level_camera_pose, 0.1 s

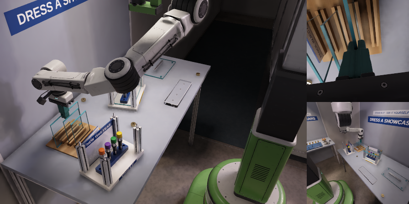R -383 772 902, 0 100 0, -91 0 41, 3. Base. Camera 906, 1 61 79, 100 -1 0
R404693476500600500409500541003 B500500500

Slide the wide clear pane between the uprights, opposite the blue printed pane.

R404687476500600500409500541000
